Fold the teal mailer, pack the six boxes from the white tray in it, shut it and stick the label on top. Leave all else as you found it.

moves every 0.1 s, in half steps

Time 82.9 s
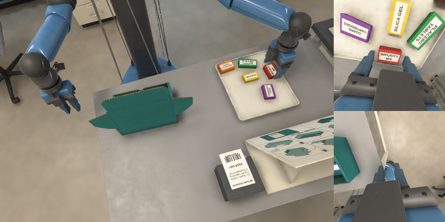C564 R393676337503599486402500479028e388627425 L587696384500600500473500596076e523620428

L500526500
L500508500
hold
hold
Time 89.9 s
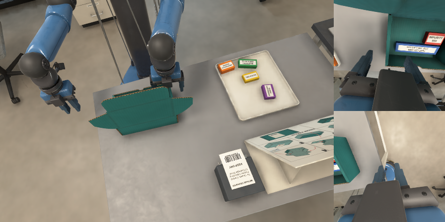C564 R393676337504599486402501479028e388627425 L485676355500600500400500490084e493626435

L593500546501506498500
L592502548501506498500
L592506548501508498500
L591508545501508498500
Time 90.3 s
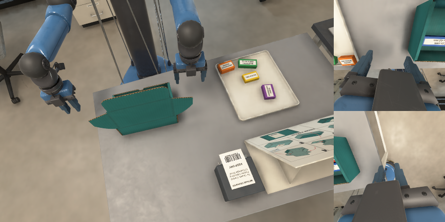C564 R393676337504599486402501479028e388627425 L505677366500600500400500496084e495627445

L591510545501506498500
L591510545501506498500
L591510545501508498500
L593510546501508498500
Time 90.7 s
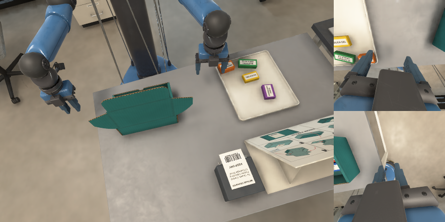C564 R393676337504599486402501479028e388627425 L525679376500600500400500501084e494627449

L593512546501508498500
L591512545501506498500
L592510544501506498500
L594508544501508498500
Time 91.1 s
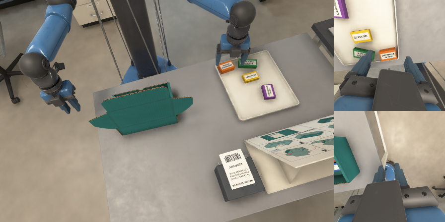C564 R393676337504599486402501479028e388627425 L545681386500600500400500506084e495627448

L591510545501508498500
L584510542501506498500
L570506534501504498500
L542504519
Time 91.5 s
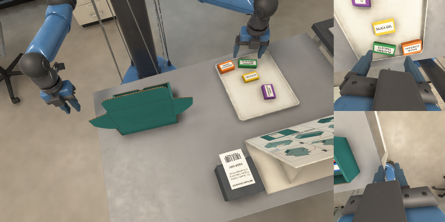C564 R393676337503599486402500479028e388627425 L562683395500600500401500511084e500627444

hold
hold
L500498500
L500504500
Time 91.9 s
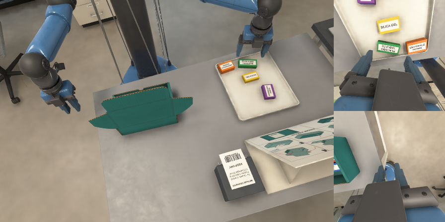C564 R393676337503599486402500479028e388627425 L564683396500600500401500511084e500626444

L504532495
L506560492
L505568494
L503562497
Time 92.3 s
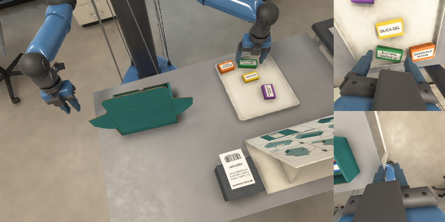C564 R393676337503599486402500479028e388627425 L565694395500600501401500511084e502626443

L500538500
L499516502
hold
hold
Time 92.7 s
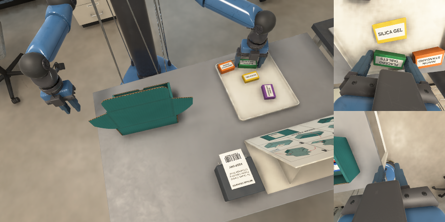C564 R393676337503599486402500479028e388627425 L565700395500600500401500511084e502626442

L500498500500500500484
hold
hold
hold
hold
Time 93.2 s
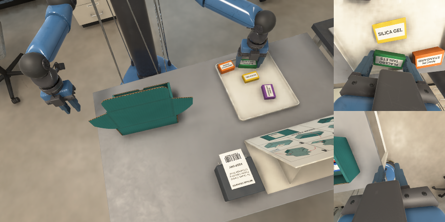C564 R393676337503599486402500479028e388627425 L565699395500600501401500511074e502626442

hold
L498494499
L494468495500500500494
L483444490
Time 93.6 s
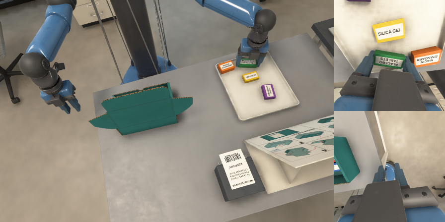C564 R393676337503599486402500479028e388627425 L564697394500600500401500511073e502626443

L457442474500498500500
L431454458500496500500
L417468452499494502500
L411478449499492502500
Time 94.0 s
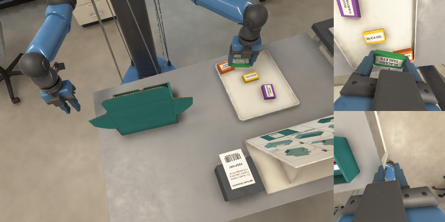C564 R393676337503599486402500479028e388627425 L551686386501600500400501508073e497627445

L413480445499490502500
L412480447499488502500
L412480447499490502500
L410480446499490502500
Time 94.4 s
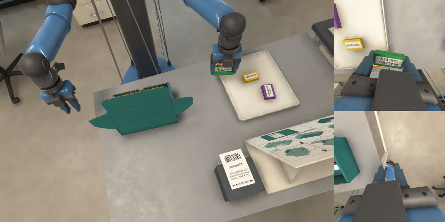C564 R393676337503599486402500479028e388627425 L532682375501600500400501501073e496627446

L411480445499490502500
L412480447501490503500
L410480446499490502500
L409482448499490502500
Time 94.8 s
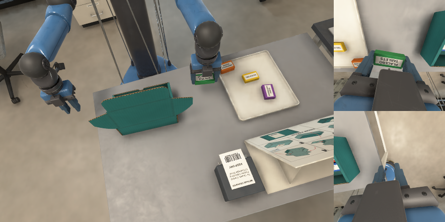C564 R393676337503599486402500479028e388627425 L513677363501600500400501493073e496626440

L407486454499488502500
L404490459499488502500
L400494464499490502500
L400498468501490503500
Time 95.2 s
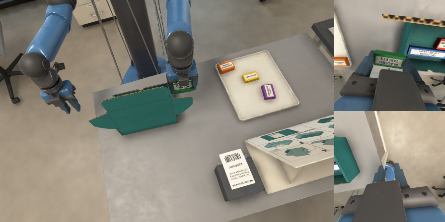C564 R393676337503599486402500479028e388627425 L493675353501600500401501485073e494625433

L401502467502492501500
L406506460500494500500
L420510453499496502500
L440512453499498502500
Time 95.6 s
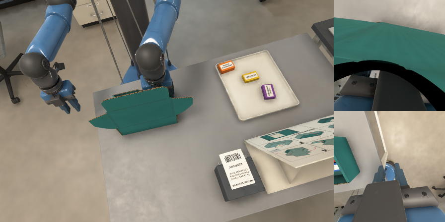C564 R393676337503599486402500479028e388627425 L473676345501600501402501480073e489623422

L466508469
hold
hold
hold
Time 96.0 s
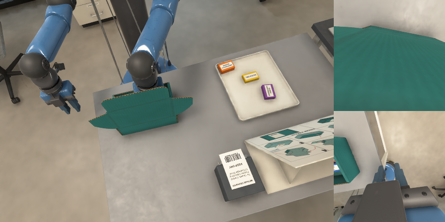C564 R393676337503599486402500479028e388627425 L469677341500600500402500480073e487621418

hold
L500530500
L498560499
L498572499
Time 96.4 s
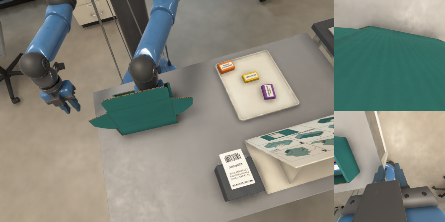C564 R393676337503599486402500479028e388627425 L469684341500600501402500480073e487621418

L500572500
L502564501
L500548500
L500528500
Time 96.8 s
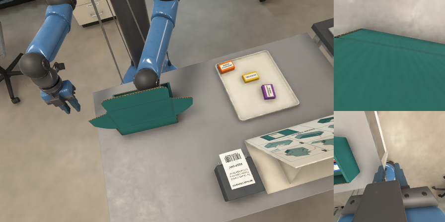C564 R393676337503599486402500479028e388627425 L469698341500600500402500480073e486620416

L499512502500500500510
L500504500500500500508
L500500500
hold
